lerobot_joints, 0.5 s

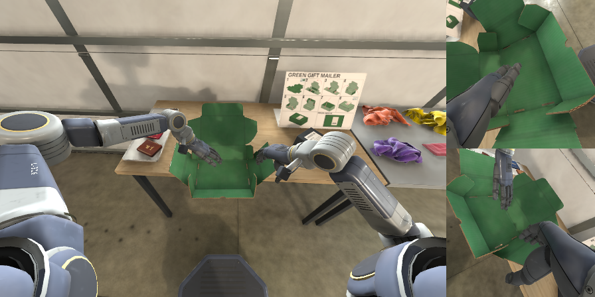R joints 63 55 -74 125 56 -85 15, 412 -159 940, 0 0 -100, 85 53 0, 77, tips 15 1 125, 21 92 126, 4 94 125, -12 94 121, -28 96 107. L joints 31 91 -110 77 112 -56 -36, 499 110 848, -15 26 -95, -24 93 29, 29, tips 56 -104 75, 27 -143 97, 4 -153 102, -17 -144 97, -41 -124 83. Torso joints 543. Base. Head 0 49. Camera 111 -1 1401, 66 0 -75, 0 -100 0
{"right_j1.pos": 63.5, "right_j2.pos": 54.8, "right_j3.pos": -73.5, "right_j4.pos": 124.8, "right_j5.pos": 56.2, "right_j6.pos": -85.4, "right_j7.pos": 14.6, "right_grip.pos": 80, "right_thumb_x.pos": 15.0, "right_thumb_y.pos": 1.4, "right_thumb_z.pos": 124.8, "right_index_x.pos": 20.9, "right_index_y.pos": 92.3, "right_index_z.pos": 125.8, "right_middle_x.pos": 3.9, "right_middle_y.pos": 93.6, "right_middle_z.pos": 125.3, "right_ring_x.pos": -12.4, "right_ring_y.pos": 94.1, "right_ring_z.pos": 121.5, "right_little_x.pos": -27.9, "right_little_y.pos": 96.2, "right_little_z.pos": 106.5, "left_j1.pos": 30.8, "left_j2.pos": 91.5, "left_j3.pos": -109.8, "left_j4.pos": 76.9, "left_j5.pos": 112.2, "left_j6.pos": -56.3, "left_j7.pos": -36.0, "left_grip.pos": 31, "left_thumb_x.pos": 56.0, "left_thumb_y.pos": -103.7, "left_thumb_z.pos": 74.7, "left_index_x.pos": 26.7, "left_index_y.pos": -142.7, "left_index_z.pos": 96.7, "left_middle_x.pos": 4.3, "left_middle_y.pos": -153.3, "left_middle_z.pos": 102.0, "left_ring_x.pos": -17.5, "left_ring_y.pos": -144.5, "left_ring_z.pos": 97.0, "left_little_x.pos": -40.5, "left_little_y.pos": -124.5, "left_little_z.pos": 83.4, "t1.pos": 542.9, "forward.pos": 0.0, "left.pos": 0.0, "turn_left.pos": 0.0, "pan.pos": 0.0, "tilt.pos": 48.8}

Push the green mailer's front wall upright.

{"right_j1.pos": 33.6, "right_j2.pos": 54.8, "right_j3.pos": -78.2, "right_j4.pos": 125.0, "right_j5.pos": 30.4, "right_j6.pos": -101.4, "right_j7.pos": 57.2, "right_grip.pos": 58, "right_thumb_x.pos": 16.1, "right_thumb_y.pos": 21.8, "right_thumb_z.pos": 123.9, "right_index_x.pos": 20.9, "right_index_y.pos": 82.1, "right_index_z.pos": 125.9, "right_middle_x.pos": 3.9, "right_middle_y.pos": 85.4, "right_middle_z.pos": 125.4, "right_ring_x.pos": -12.3, "right_ring_y.pos": 90.9, "right_ring_z.pos": 121.7, "right_little_x.pos": -27.9, "right_little_y.pos": 93.2, "right_little_z.pos": 107.5, "left_j1.pos": 32.2, "left_j2.pos": 87.2, "left_j3.pos": -114.6, "left_j4.pos": 76.5, "left_j5.pos": 109.6, "left_j6.pos": -53.4, "left_j7.pos": -41.3, "left_grip.pos": 30, "left_thumb_x.pos": 56.0, "left_thumb_y.pos": -103.8, "left_thumb_z.pos": 74.6, "left_index_x.pos": 26.7, "left_index_y.pos": -142.7, "left_index_z.pos": 96.6, "left_middle_x.pos": 4.1, "left_middle_y.pos": -153.1, "left_middle_z.pos": 102.2, "left_ring_x.pos": -17.6, "left_ring_y.pos": -144.6, "left_ring_z.pos": 96.9, "left_little_x.pos": -40.6, "left_little_y.pos": -124.3, "left_little_z.pos": 83.8, "t1.pos": 540.9, "forward.pos": -0.1, "left.pos": 0.1, "turn_left.pos": 0.0, "pan.pos": 0.1, "tilt.pos": 48.8}
